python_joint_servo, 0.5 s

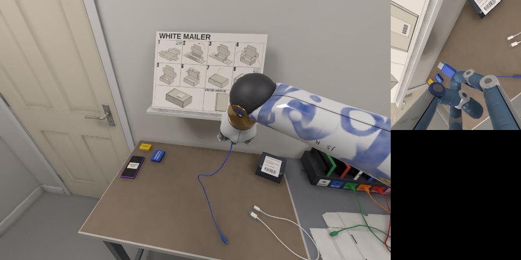R joints 85 28 135 109 131 -69 58, 453 123 392, 60 2 -80, -80 0 -60, 11, tips 0 28 99, 6 3 144, -6 3 144. Torso joints 530. Base. Camera 26 165 720, 79 13 -60, 17 -99 0
arm.servo_j([1.485, 0.486, 2.353, 1.900, 2.279, -1.201, 1.008])
arm.gripper.move(0.011)
arm.move_thumb(0.000, 0.028, 0.099)
arm.move_index(0.006, 0.003, 0.144)
arm.move_middle(-0.006, 0.003, 0.144)
torso.move(0.530)
base.move(0.000, 0.000, 0.000)

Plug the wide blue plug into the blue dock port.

arm.servo_j([1.582, 0.484, 2.425, 1.821, 2.379, -1.235, 0.818])
arm.gripper.move(0.009)
arm.move_thumb(0.000, 0.027, 0.099)
arm.move_index(-0.005, 0.001, 0.137)
arm.move_middle(0.005, 0.002, 0.137)
